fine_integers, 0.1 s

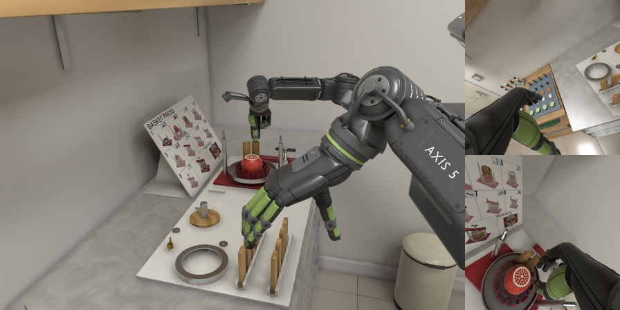R 490 -524 183, -1 0 -100, 2 -100 0, 22, tips 15 28 124, 24 65 126, 6 66 125, -10 40 66, -21 39 59. L 405 247 318, 0 -1 -100, -100 -1 0, 96, tips 15 12 123, 21 -106 124, 4 -106 125, -13 -107 122, -28 -104 102. Base. Camera 436 693 626, 10 -92 -39, -99 -10 -4
48988,-52357,18265,31368,303,-109,2221,1483,2828,12402,2365,6523,12572,581,6576,12530,-974,4046,6551,-2111,3926,5926,40453,24667,31787,22254,-22060,30,9600,1505,1198,12309,2109,-10564,12424,401,-10618,12530,-1253,-10691,12154,-2814,-10437,10222,0,0,0

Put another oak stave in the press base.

48773,-47343,18492,31295,2766,-109,2186,1545,2876,12402,2360,6512,12573,579,6583,12527,-979,4060,6558,-2113,3958,5903,40474,24674,31791,22253,-22061,33,9600,1505,1198,12309,2109,-10564,12424,401,-10618,12530,-1254,-10691,12154,-2814,-10436,10222,4,2,1
